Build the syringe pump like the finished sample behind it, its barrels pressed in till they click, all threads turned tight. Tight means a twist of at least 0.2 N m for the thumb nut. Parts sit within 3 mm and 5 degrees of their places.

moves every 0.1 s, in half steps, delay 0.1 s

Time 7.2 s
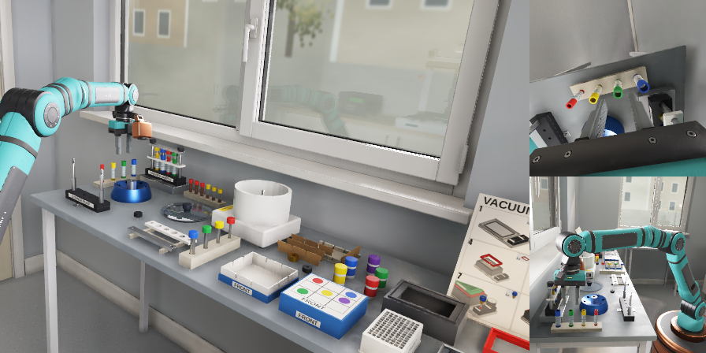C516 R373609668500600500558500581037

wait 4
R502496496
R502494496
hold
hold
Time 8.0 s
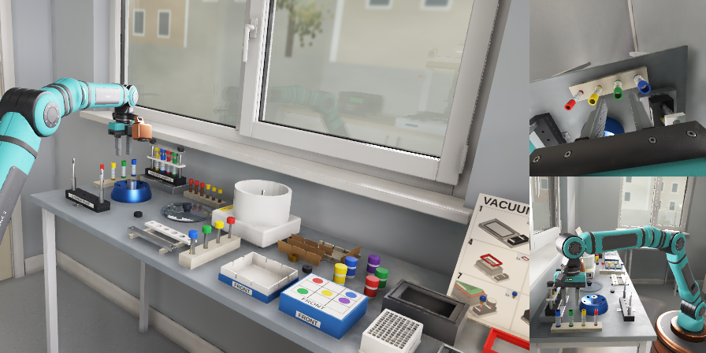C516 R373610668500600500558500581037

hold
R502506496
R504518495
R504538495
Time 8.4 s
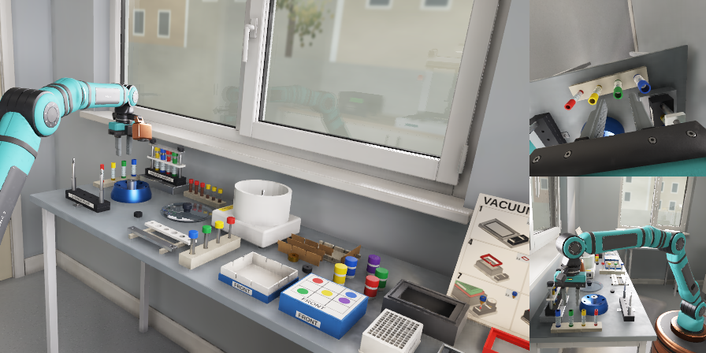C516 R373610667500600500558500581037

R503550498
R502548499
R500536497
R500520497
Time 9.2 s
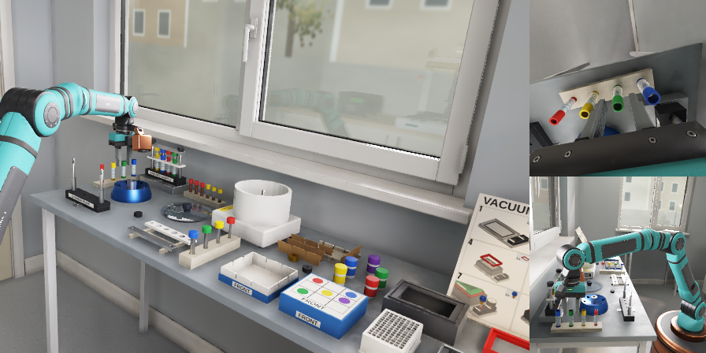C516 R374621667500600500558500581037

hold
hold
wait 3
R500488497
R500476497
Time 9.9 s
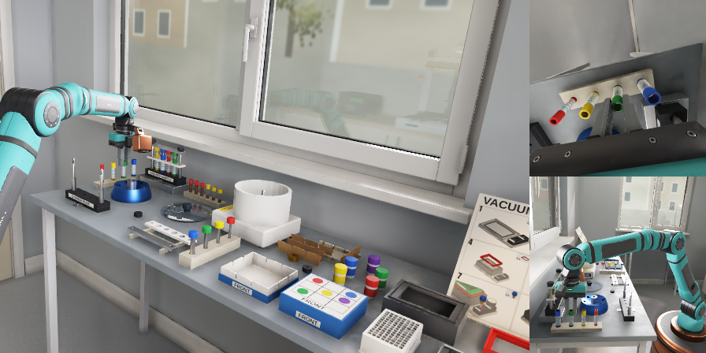C516 R373621667500600500558500581017

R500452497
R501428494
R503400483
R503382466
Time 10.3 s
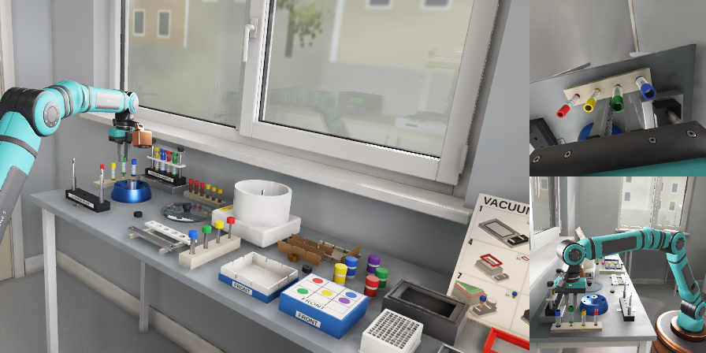C516 R373615667500600500558500581018

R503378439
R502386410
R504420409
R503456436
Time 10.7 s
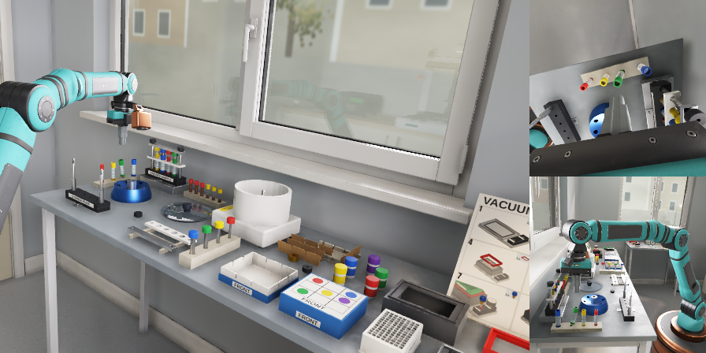C516 R374596659500600500558500581000

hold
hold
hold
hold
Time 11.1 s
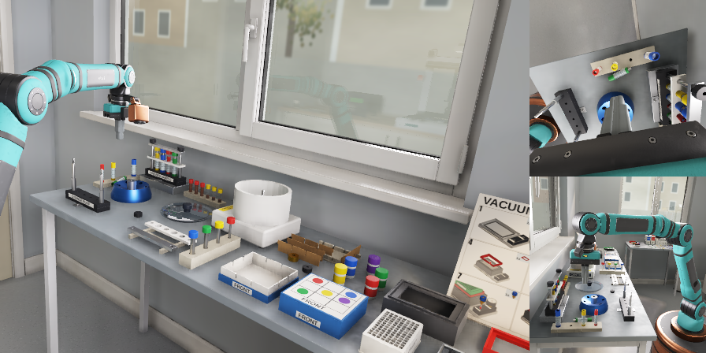C516 R374591651500600500558500581000

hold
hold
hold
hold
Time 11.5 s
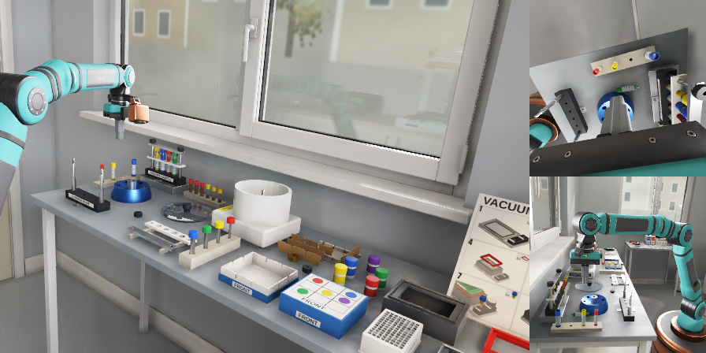C516 R374591651500600500558500581000

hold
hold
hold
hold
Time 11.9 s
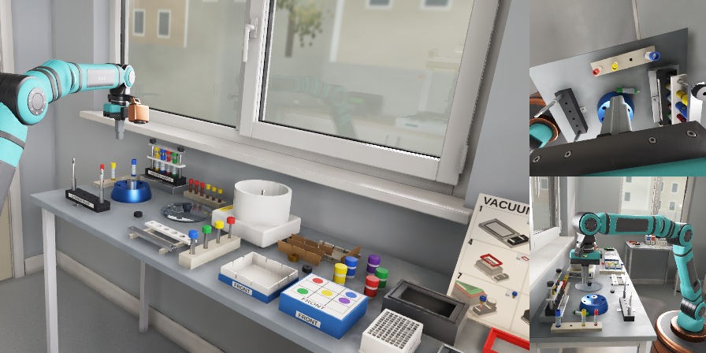C516 R374591651500600500558500581000

hold
R509494496500502500540
R520492493500502500540
R541492488500506500540
R557498483500512500540
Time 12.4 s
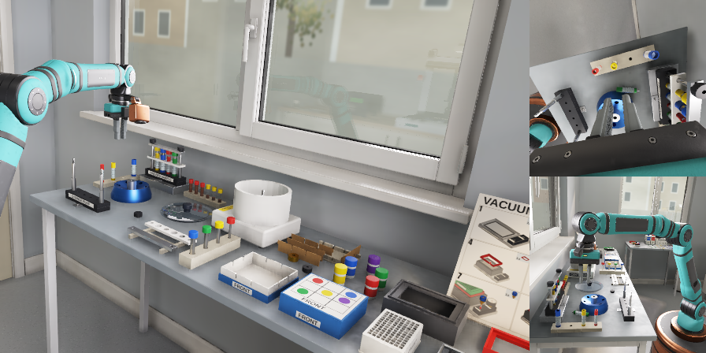C516 R375590651500600500559500581027

R569528482500520500540
R565564483500528500526
R551600487500532500500
R533616489501534499500
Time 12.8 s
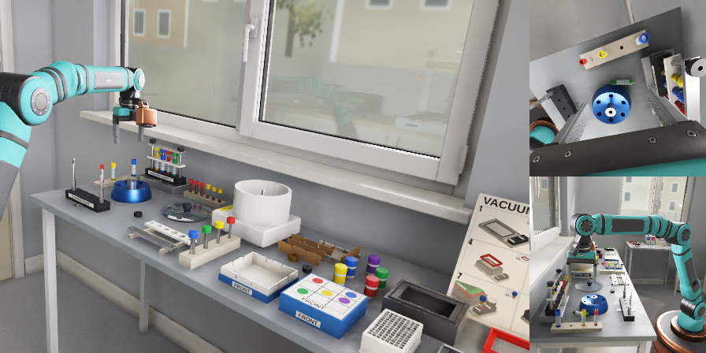C516 R385594649499600500566500575092

R518614493501528499500
R508602494501522499500
R504582495
R501566498500506500500
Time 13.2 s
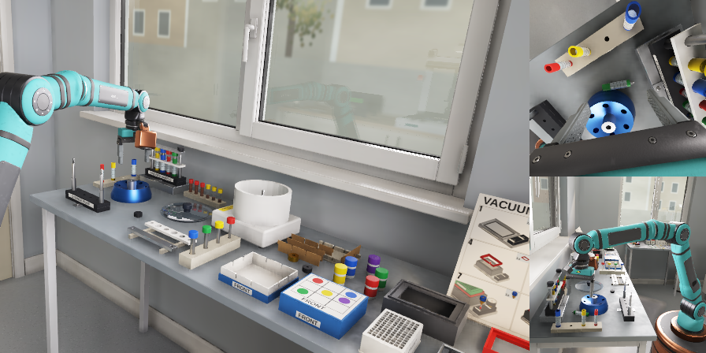C516 R389614648500600500578500562092

R501546498
R501530498
R501514498
hold
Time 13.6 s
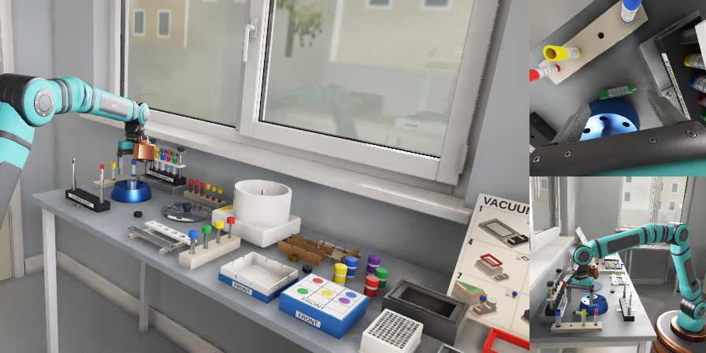C516 R390624648500600500580500560092

hold
hold
hold
R500504497
R500512497
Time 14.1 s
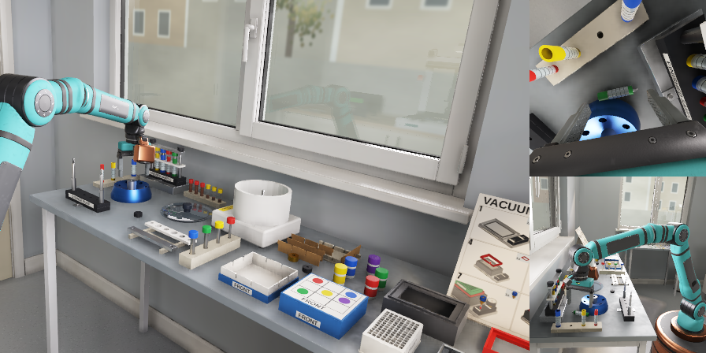C516 R390625648500600500580500560092

R501528496
R501540496
R501546496
R500544497
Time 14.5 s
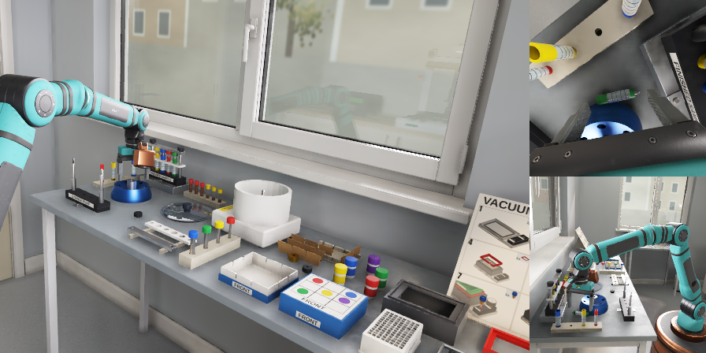C516 R390630647500600500580500560092

R500536497
R501526498
R501514498
R501506498
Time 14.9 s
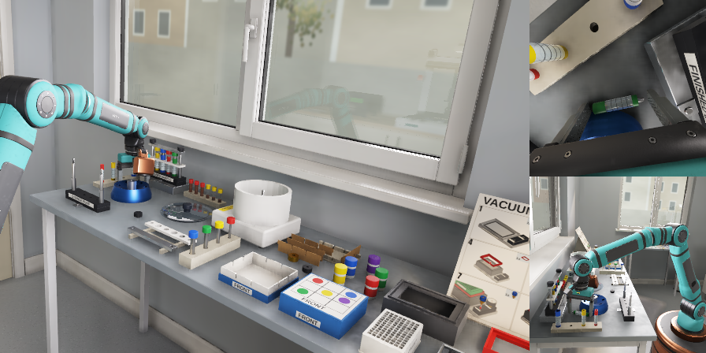C516 R390636647500600500580500560092

hold
R500498497500500500460
R500498497500500500460
R500498497500500500460
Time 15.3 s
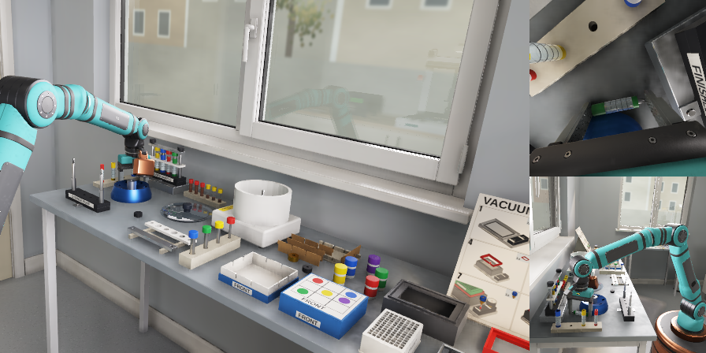C516 R390637647500600500580500560079

R501498498500500500490
R501498498500500500490
R501498498500500500490
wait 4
R501488498
R501476498
R500450497
R502426494
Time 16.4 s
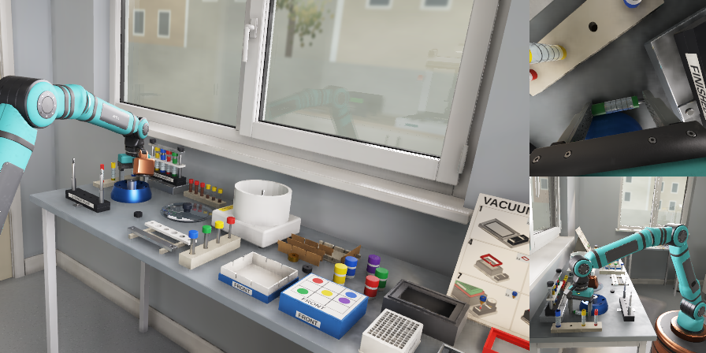C516 R390636648500600500580500560079

R506398485500492500500
R516382469500482500500
R531380440500466500500
R545394413500452500500
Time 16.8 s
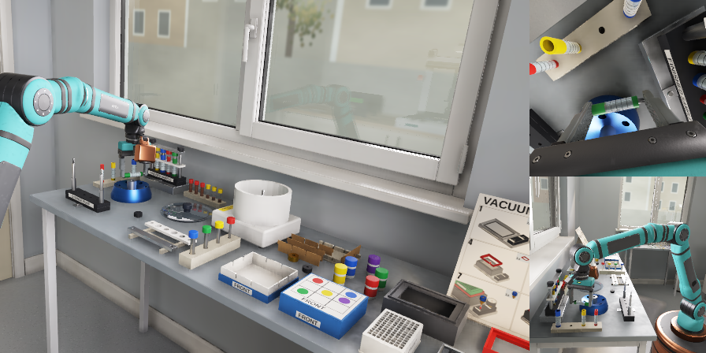C516 R391621646500600500577500563079

R560420390500440500500
R567450373500432500500
R573480366500428500500
R573504361500428500500
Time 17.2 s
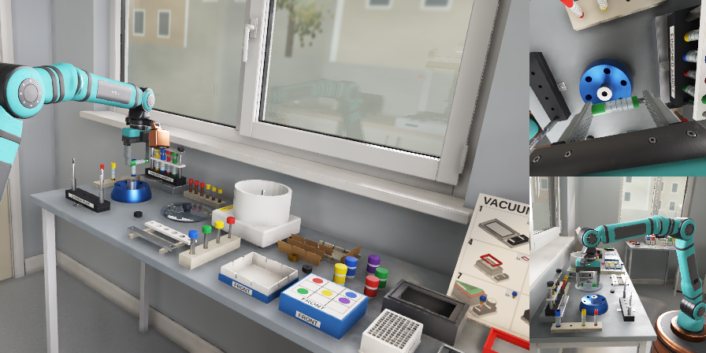C516 R399607629500600500553500585079

R569534368499432498500
R563562381499440498500
R549588407500456498500
R534602434500472498500
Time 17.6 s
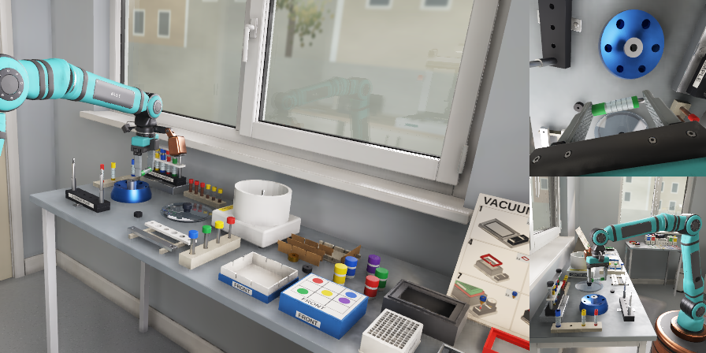C516 R411611608500600500516500599079

R518600460
R509588477
R504570490
R502552496500500500500
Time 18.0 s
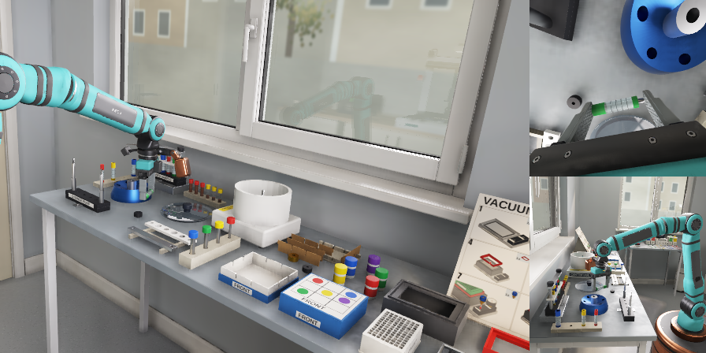C516 R416628599500600500504500600079

R500536498
R498522498
R498512498
hold
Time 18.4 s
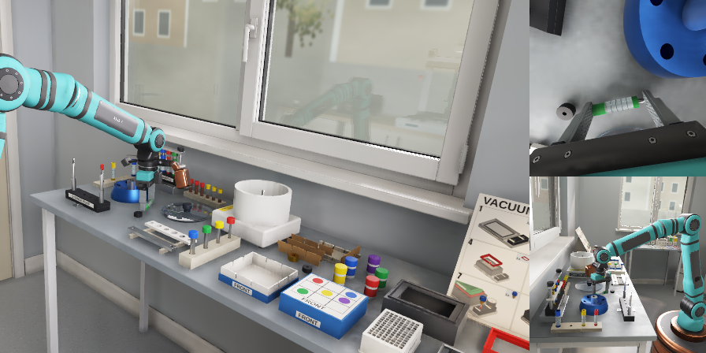C516 R416636598500600500504500600079

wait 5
R498498500
hold
hold
hold
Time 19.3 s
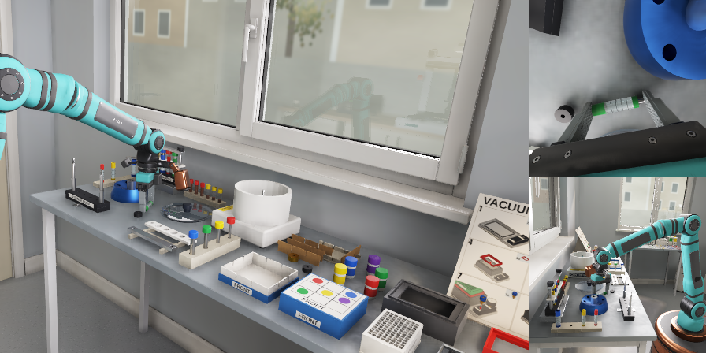C516 R416637599500600500504500600079

R500498500500500500513
hold
hold
R498496498
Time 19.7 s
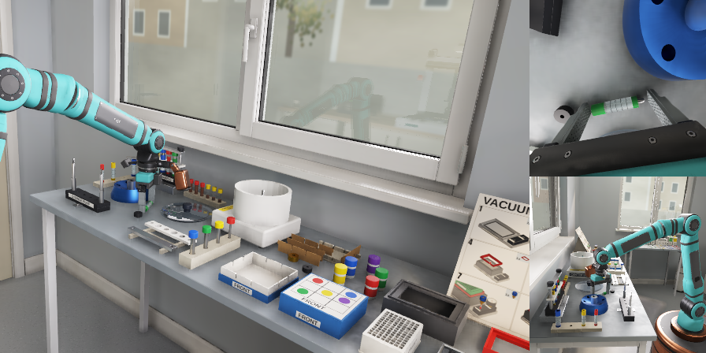C516 R416637599500600500504500600092

hold
R498488498
R500478498
R500466500504494500500
R500460500508484500500
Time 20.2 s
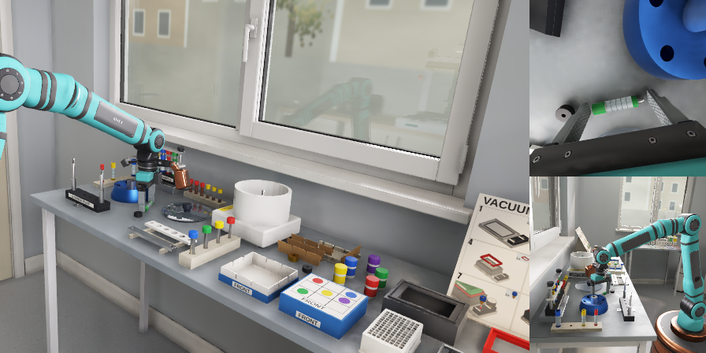C516 R416636599500600500504500600092

R500462498518464497500
R500470496528446494460
R500478494535434490460
R501484492536430487460
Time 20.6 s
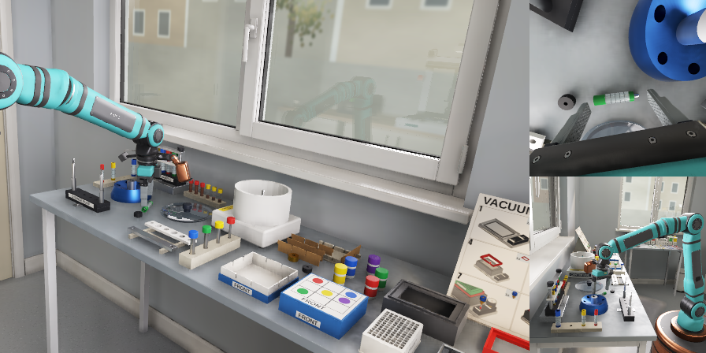C516 R416630599500600508487492599091

R502488492537428482467
R501490492537428479500
R502490492536430475500
R501490491537432471500
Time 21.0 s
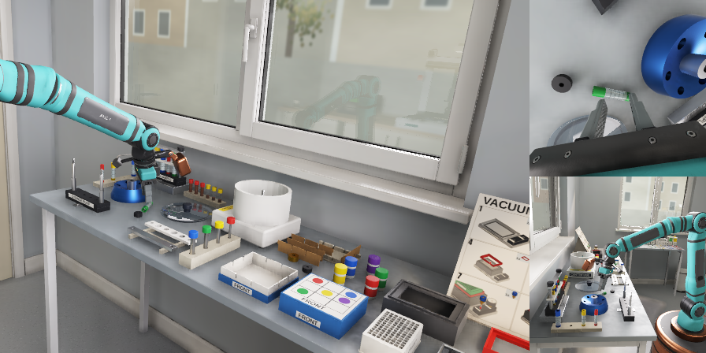C516 R416628598501596529447476581037

R500492490536432467500
R501492490536434463500
R502494490535438460500
R501494490535442459500
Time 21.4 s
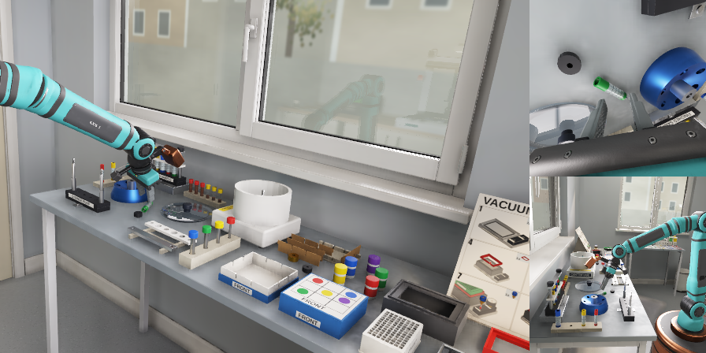C516 R416627597502587549416475548037

R501494488532446458500
R502494484530452459500
R501500485524462464500
R501506487
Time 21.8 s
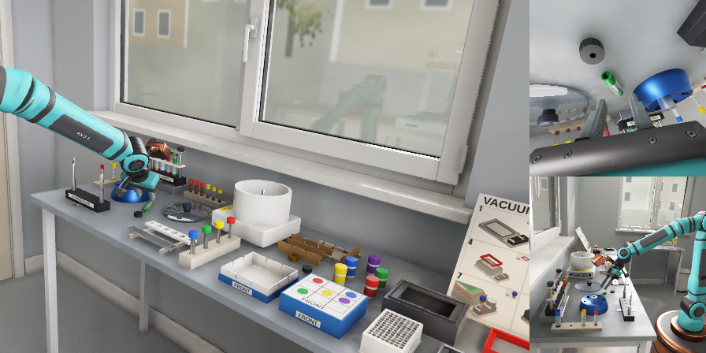C516 R417626595503575566401491514037

R500508492
R499506494502496498500
hold
hold
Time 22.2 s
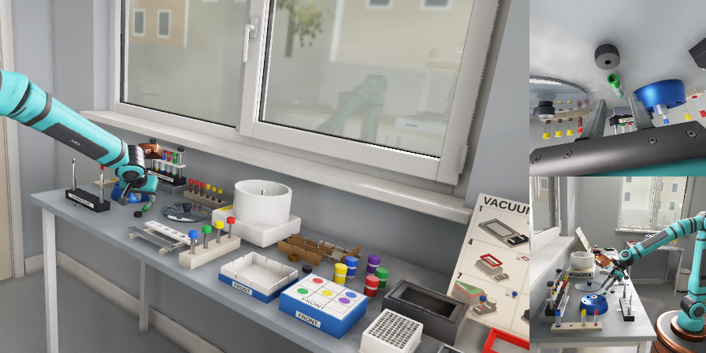C516 R417628593503571570400500504037

hold
hold
R498504500
R498514500
R498526500
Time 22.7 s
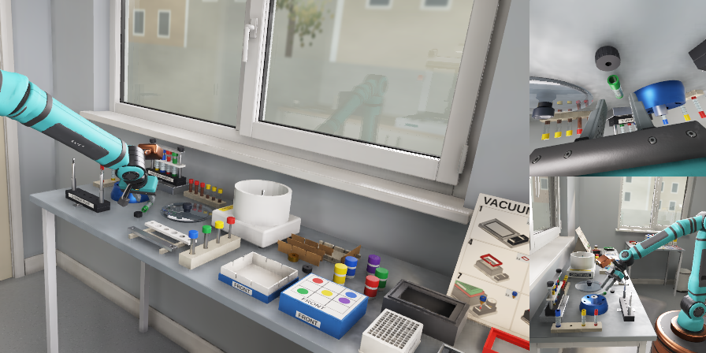C516 R417628593502571570400500504037

R498532500
R500530498
R500524498
R500516498
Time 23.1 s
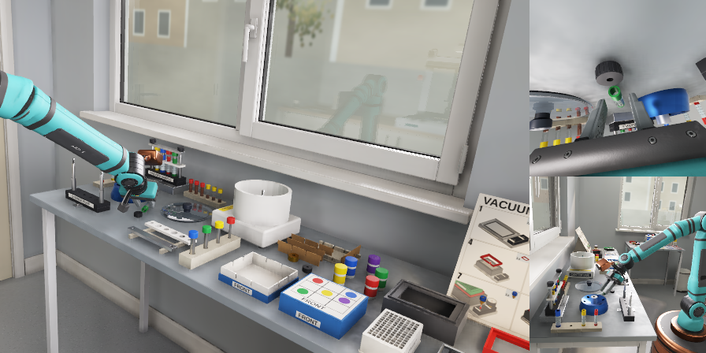C516 R417634593502571570400500504037

hold
hold
hold
R500498498500500500464
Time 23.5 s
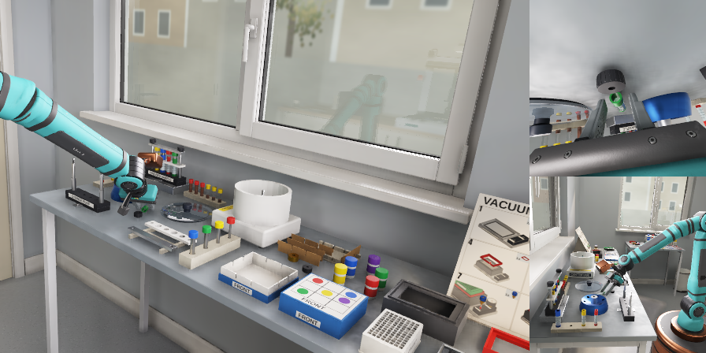C516 R417635593502571570400500504037

hold
hold
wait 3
R498488500
R498476500
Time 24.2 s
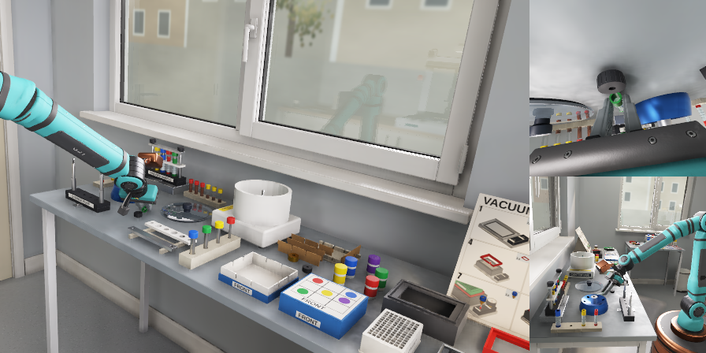C516 R417635593502571570400500504017

R498450498
R498426498
R495394497
R491370497
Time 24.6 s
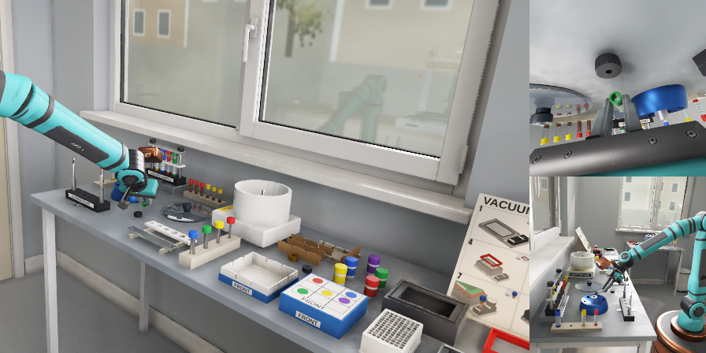C516 R417629594502571570400500504017

R486352498
R480346499499498496500
R469352497493492481500
R461364496484482464500
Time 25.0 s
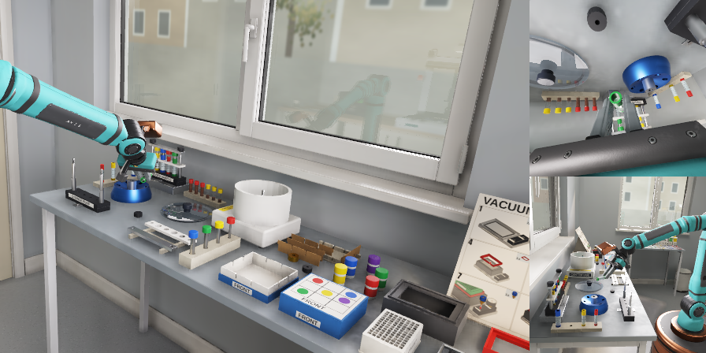C516 R415606593502571570400500503017

R452386493472472446500
R449406492464464434500
R443430491458458428500
R438448491453454429500
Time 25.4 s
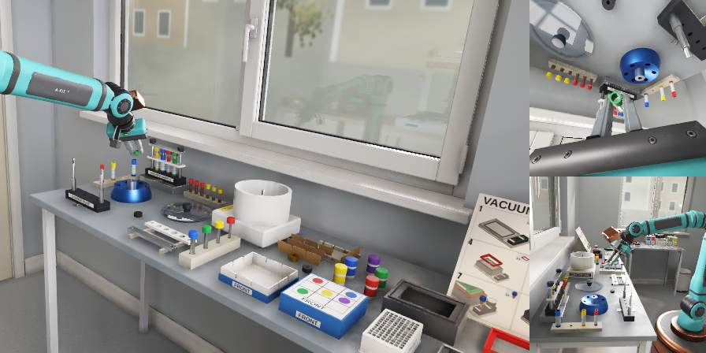C516 R407586593513578561404526488017

R435468491447454432500
R432482490444452435500
R431490490441452438500
R429494489438452441500
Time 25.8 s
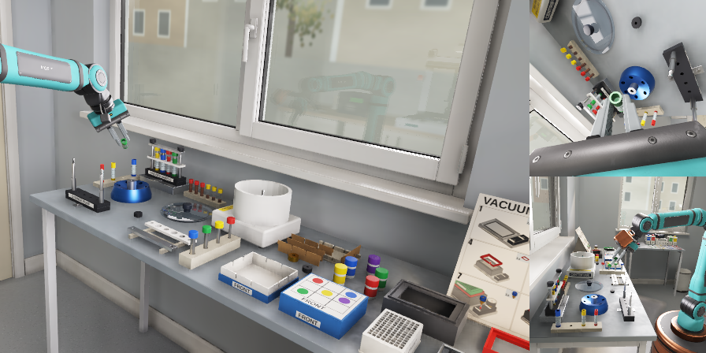C516 R396580591533584543429552452017

R427494491435454444500
R427500490431454449500
R435516491429454453500
R446540488427456457500
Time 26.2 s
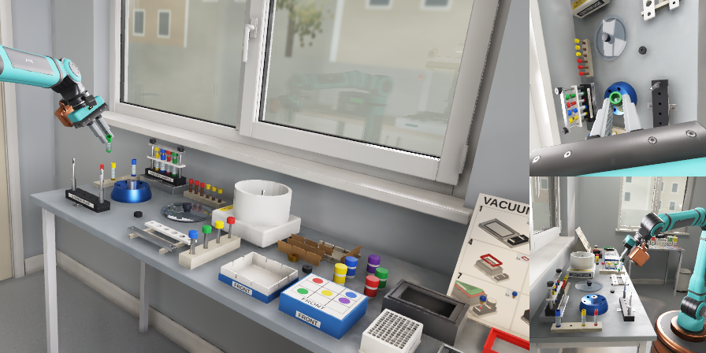C516 R384580590552582523465546418017

R463574489425460461500
R479600490431466467500
R490612494450478478500
R494610496
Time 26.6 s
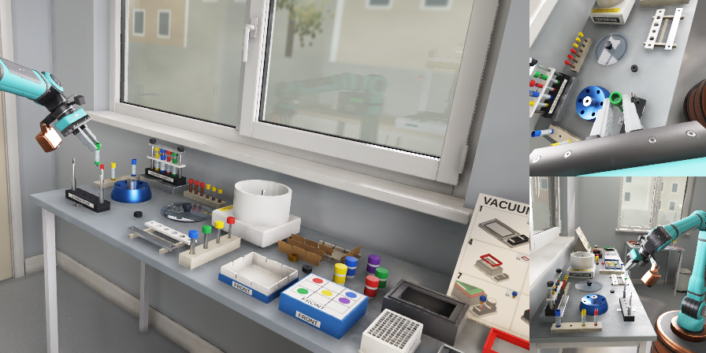C516 R377590589568574505495511401017

R496596496
R499578496
R501556496
R500536498
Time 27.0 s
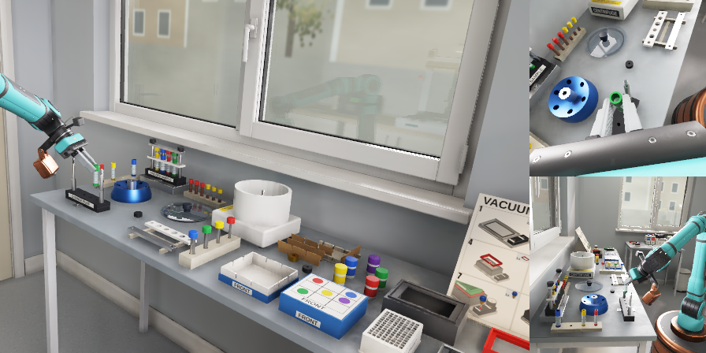C516 R376607588571570500500500400017

R500518498
R500506498
hold
hold
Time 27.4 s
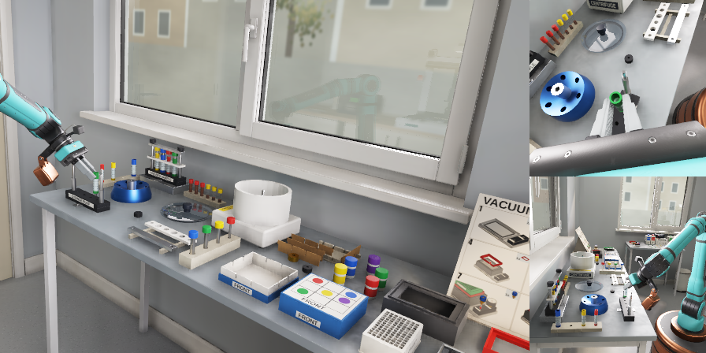C516 R376612588571570500500500400017

hold
hold
hold
R502496496
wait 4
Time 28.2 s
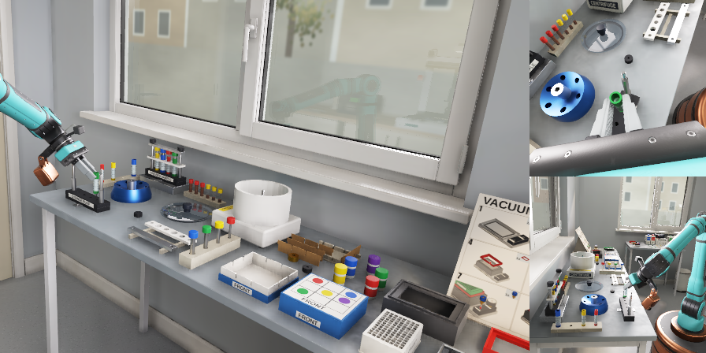C516 R376612588571570500500500400017

R500504498
R500510498
R500514498
R500512498
R501510496
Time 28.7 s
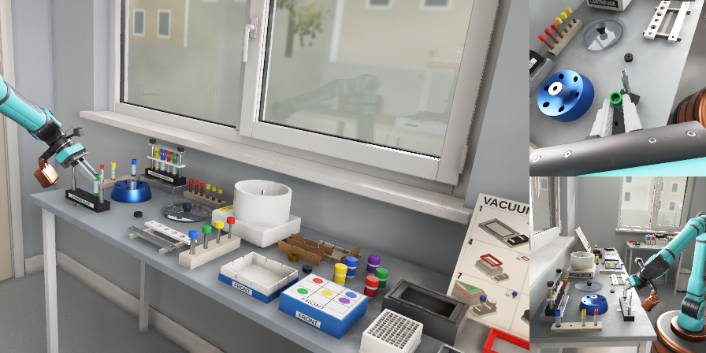C516 R376614588571570500500500400017

R501510496
R502510496
R502508498
hold
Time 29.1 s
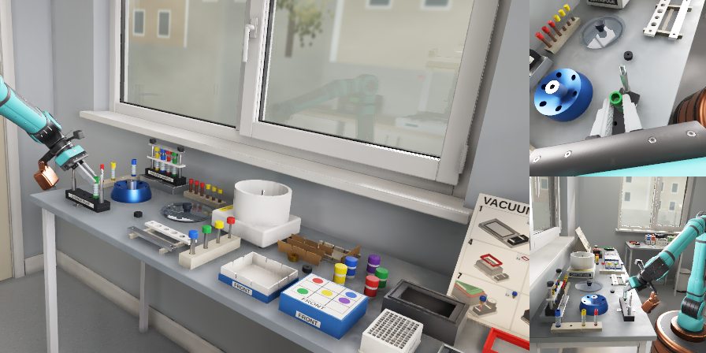C516 R376616588571570500500500400017

R500502498
hold
hold
R500504498
R500508498
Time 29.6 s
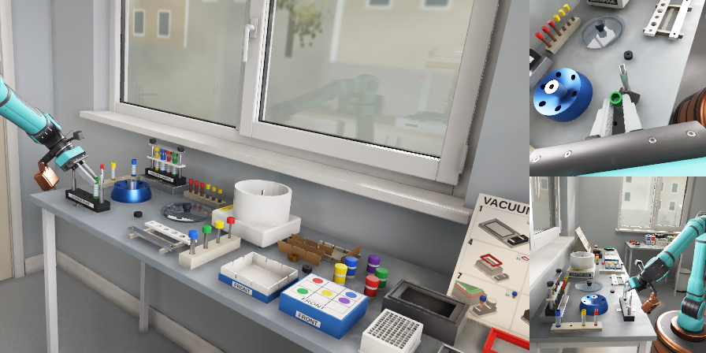C516 R376616588571570500500500400017

R502514498
R502516496
R504516497
R504516497
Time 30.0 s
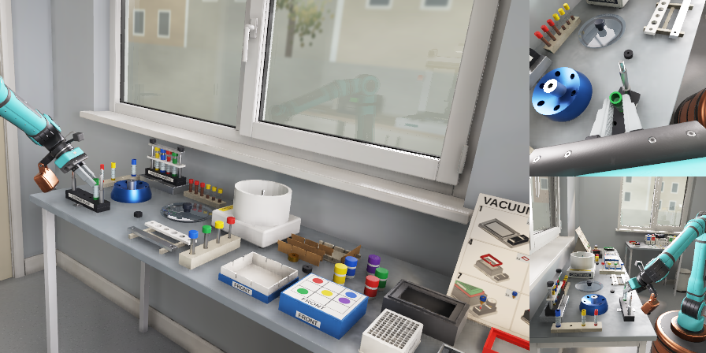C516 R376618588571570500500500400017

R504510499
hold
R502506498
R502502498
R502500498
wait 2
R500498498
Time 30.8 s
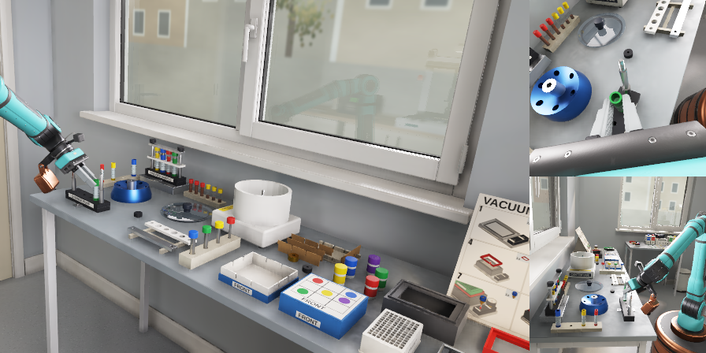C516 R376618588571570500500500400017

R500496498
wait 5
R500496498500500500513
hold
hold
hold
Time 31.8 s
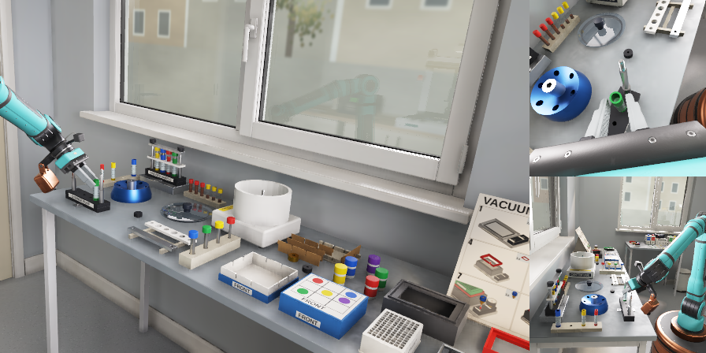C516 R376618588571570500500500400030

R500492498
R501484496
R500462498
R500438498
R499420510506504503500
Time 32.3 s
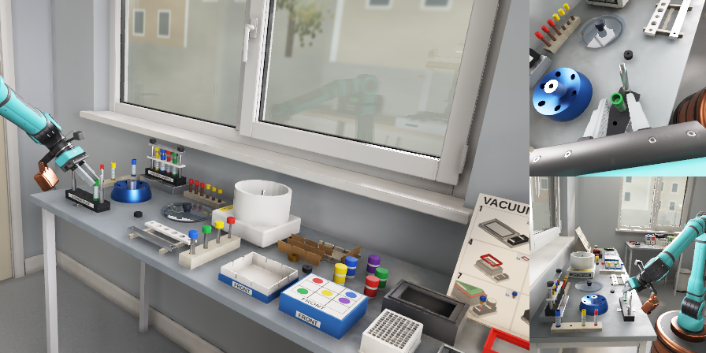C516 R376616588571570500500500400030

R494410530514512504500
R490420547529530510503
R486440559549554515500
R485460559563574520500
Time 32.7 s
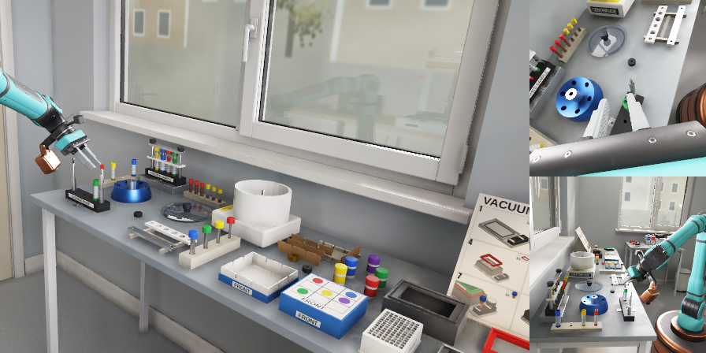C516 R375602592569572500493507400033

R486474558571584522500
R485484555571590523500
R485488551568594522500
R485494549566596522500
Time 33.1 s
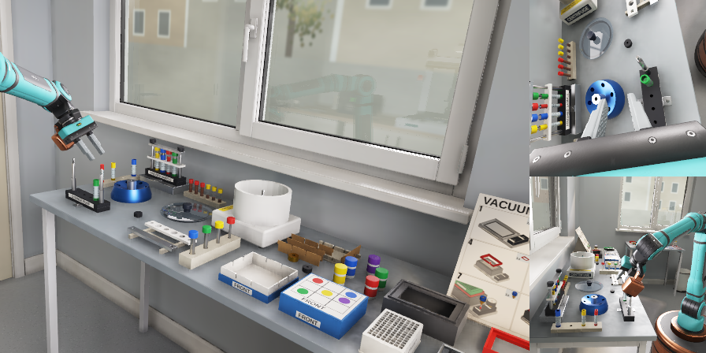C516 R373597603560580499448538423033

R486496547562598522500
R486496545559600522500
R486498545555604523500
R485498544552606523500
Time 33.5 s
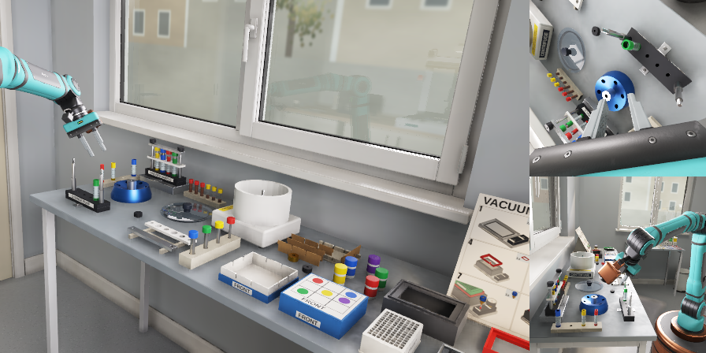C516 R370596611548588499414547481033

R487500544547606523500
R486500543543608525500
R485500544539610523500
R486500546535612523500
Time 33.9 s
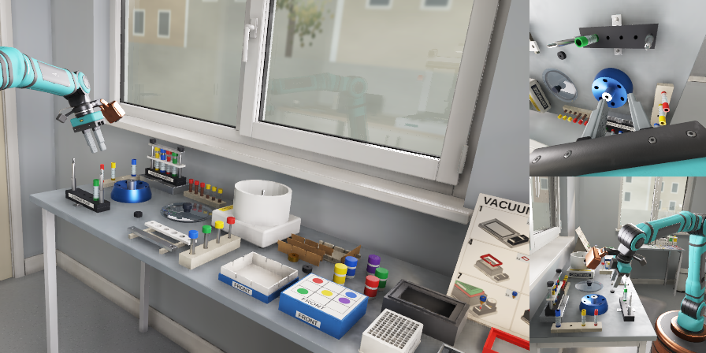C516 R367597619535594500418531547033

R485500546531612523500
R485502547528612522500
R484504549523614524500
R483508551519614524500
